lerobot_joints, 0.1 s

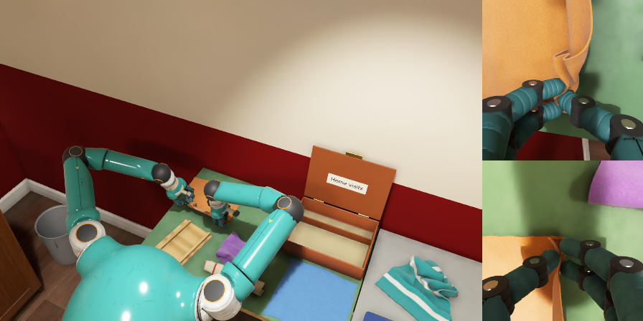R joints 138 51 -97 112 88 -72 -89, 509 -31 43, 27 0 -96, -96 0 -27, 0, tips 0 -11 147, 12 6 148, -12 4 148. L joints 129 78 -94 123 -102 61 -114, 540 151 42, 39 -16 -91, -89 18 -41, 0, tips 0 4 145, 12 -6 146, -12 -6 147. Torso joints 297. Base. Camera -461 -559 1336, 68 32 -66, 43 -90 0
{"right_j1.pos": 138.5, "right_j2.pos": 50.6, "right_j3.pos": -96.5, "right_j4.pos": 111.7, "right_j5.pos": 88.3, "right_j6.pos": -72.4, "right_j7.pos": -88.8, "right_grip.pos": 0, "right_thumb_x.pos": 0.0, "right_thumb_y.pos": -11.0, "right_thumb_z.pos": 146.6, "right_index_x.pos": 11.5, "right_index_y.pos": 5.8, "right_index_z.pos": 147.6, "right_middle_x.pos": -11.5, "right_middle_y.pos": 4.3, "right_middle_z.pos": 147.5, "left_j1.pos": 129.5, "left_j2.pos": 77.7, "left_j3.pos": -94.5, "left_j4.pos": 122.9, "left_j5.pos": -101.9, "left_j6.pos": 60.7, "left_j7.pos": -113.6, "left_grip.pos": 0, "left_thumb_x.pos": 0.0, "left_thumb_y.pos": 4.1, "left_thumb_z.pos": 144.8, "left_index_x.pos": 11.5, "left_index_y.pos": -6.2, "left_index_z.pos": 145.7, "left_middle_x.pos": -11.5, "left_middle_y.pos": -6.5, "left_middle_z.pos": 146.6, "t1.pos": 297.2, "forward.pos": 0.0, "left.pos": 0.0, "turn_left.pos": 0.0}

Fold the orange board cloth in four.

{"right_j1.pos": 138.5, "right_j2.pos": 50.2, "right_j3.pos": -95.9, "right_j4.pos": 111.1, "right_j5.pos": 90.6, "right_j6.pos": -73.1, "right_j7.pos": -89.6, "right_grip.pos": 0, "right_thumb_x.pos": 0.0, "right_thumb_y.pos": 10.5, "right_thumb_z.pos": 135.8, "right_index_x.pos": 11.5, "right_index_y.pos": -11.1, "right_index_z.pos": 139.4, "right_middle_x.pos": -11.5, "right_middle_y.pos": -12.0, "right_middle_z.pos": 139.1, "left_j1.pos": 127.8, "left_j2.pos": 81.8, "left_j3.pos": -94.1, "left_j4.pos": 125.1, "left_j5.pos": -102.0, "left_j6.pos": 56.1, "left_j7.pos": -122.5, "left_grip.pos": 0, "left_thumb_x.pos": 0.0, "left_thumb_y.pos": -12.2, "left_thumb_z.pos": 135.9, "left_index_x.pos": 11.5, "left_index_y.pos": 5.2, "left_index_z.pos": 140.2, "left_middle_x.pos": -11.5, "left_middle_y.pos": 7.4, "left_middle_z.pos": 140.0, "t1.pos": 297.2, "forward.pos": -0.1, "left.pos": -0.1, "turn_left.pos": 0.0}
